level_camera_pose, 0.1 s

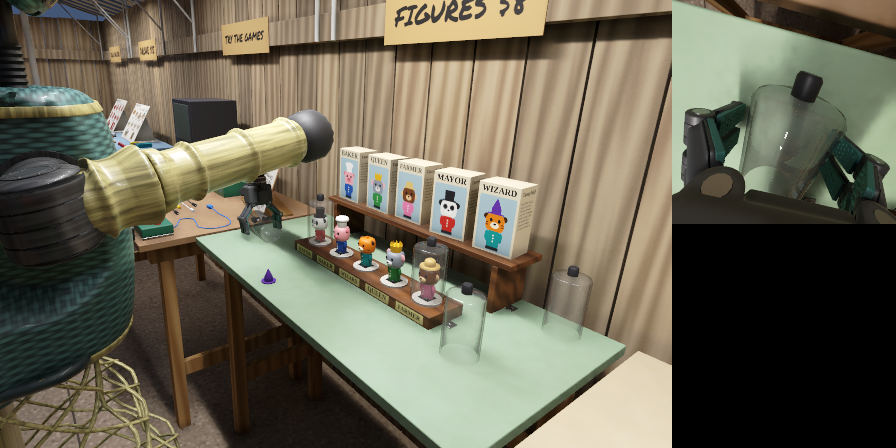R -236 483 1372, 10 98 -15, 85 0 53, 100. Base. Camera 505, 1 32 95, 100 -2 0
R441621593510598485585500553100 B500500500

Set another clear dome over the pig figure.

R441621593510598485585500553064
